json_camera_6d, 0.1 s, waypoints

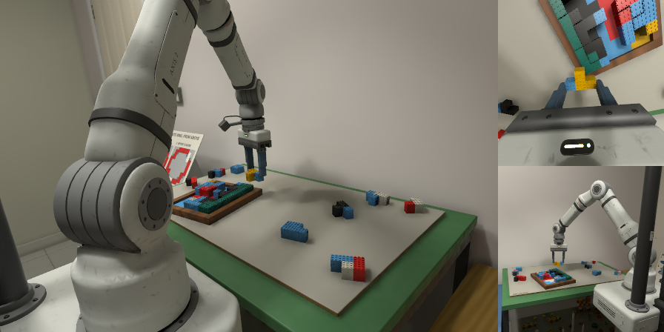R 22 11 936, 8 96 27, -50 -19 84, 56. Base. Camera 363, -8 -96 -27
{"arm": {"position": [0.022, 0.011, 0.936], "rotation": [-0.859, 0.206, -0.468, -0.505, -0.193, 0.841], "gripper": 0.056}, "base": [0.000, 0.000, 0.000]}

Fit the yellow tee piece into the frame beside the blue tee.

{"arm": {"position": [-0.045, 0.005, 0.982], "rotation": [-0.726, 0.246, -0.642, -0.683, -0.143, 0.716], "gripper": 0.047}, "base": [0.000, 0.000, 0.000]}
